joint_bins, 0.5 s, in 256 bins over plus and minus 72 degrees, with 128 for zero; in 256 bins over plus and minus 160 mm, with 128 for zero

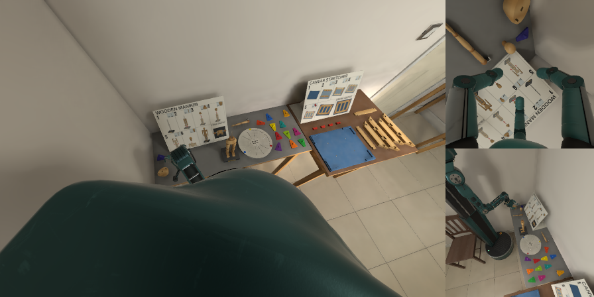R joints -60 3 105 0 -99 -7, 289 382 963, 30 68 -67, 26 62 74, 68, tips 0 -42 153, 37 21 153, -37 21 152. Torso joints 830. Base. Head 23 64. Camera 87 25 1704, 41 18 -89, 39 -92 0

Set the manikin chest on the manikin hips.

111 134 112 101 140 76 117 128 128 128 128 128 128 128 128 128 128 128 128 128 128 128
